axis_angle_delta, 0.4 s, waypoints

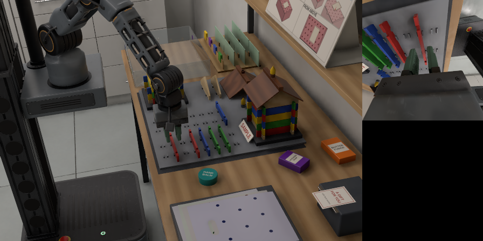R 366 -396 64, 0 0 -100, -100 -2 0, 22. Base. Camera 224 -1614 890, 12 84 -53, 98 -18 -7

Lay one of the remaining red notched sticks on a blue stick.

position: 0.0 0.1 -2.9
base: 0.0 0.0 0.0
